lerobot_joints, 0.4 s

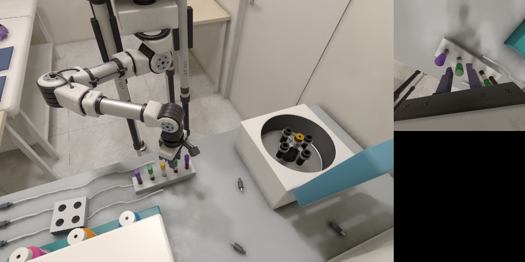R joints 71 96 -87 130 -84 89 12, 607 -41 102, 1 0 -100, 72 -70 1, 32. Torso joints 591. Base. Camera 1017 -130 775, -59 24 -77, 35 94 3
{"j1.pos": 71.5, "j2.pos": 95.6, "j3.pos": -86.7, "j4.pos": 129.7, "j5.pos": -84.0, "j6.pos": 88.9, "j7.pos": 12.4, "grip.pos": 29, "t1.pos": 590.8, "forward.pos": 0.0, "left.pos": 0.0, "turn_left.pos": 0.0}

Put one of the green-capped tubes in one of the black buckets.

{"j1.pos": 71.4, "j2.pos": 95.6, "j3.pos": -86.7, "j4.pos": 129.7, "j5.pos": -84.0, "j6.pos": 89.0, "j7.pos": 12.4, "grip.pos": 10, "t1.pos": 590.8, "forward.pos": 0.0, "left.pos": -0.2, "turn_left.pos": 0.0}
